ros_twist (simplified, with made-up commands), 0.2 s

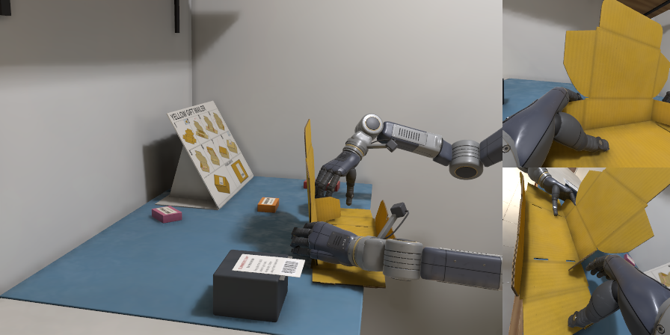R 629 -197 861, 10 12 -99, 60 79 16, 90, tips 15 -5 124, 21 100 125, 4 99 126, -13 100 122, -28 99 105. L 663 112 848, 32 -80 -51, -89 -6 -45, 64, tips 27 -2 126, 21 -74 125, 4 -87 125, -12 -85 122, -27 -87 109. Base. Camera 609 1221 1253, 18 -96 -21, -98 -18 1

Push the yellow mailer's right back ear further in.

right_twist: {linear: {x: -0.102, y: 0.111, z: 0.012}, angular: {x: -0.12, y: 0.12, z: -0.49}}
right_gripper: {position: 0.090}
right_thumb: {thumb_x: 0.000, thumb_y: 0.000, thumb_z: 0.000}
right_index: {index_x: 0.000, index_y: 0.000, index_z: 0.000}
right_middle: {middle_x: 0.000, middle_y: 0.000, middle_z: 0.000}
right_ring: {ring_x: 0.000, ring_y: 0.000, ring_z: 0.000}
right_little: {little_x: 0.000, little_y: 0.000, little_z: 0.000}
left_twist: {linear: {x: 0.000, y: 0.000, z: 0.000}, angular: {x: 0.00, y: 0.00, z: 0.00}}
left_gripper: {position: 0.074}
left_thumb: {thumb_x: 0.000, thumb_y: 0.000, thumb_z: 0.000}
left_index: {index_x: 0.000, index_y: 0.000, index_z: 0.000}
left_middle: {middle_x: 0.000, middle_y: 0.000, middle_z: 0.000}
left_ring: {ring_x: 0.000, ring_y: 0.000, ring_z: 0.000}
left_little: {little_x: 0.000, little_y: 0.000, little_z: 0.000}
cmd_vel: {linear: {x: 0.000, y: 0.000}, angular: {z: 0.00}}
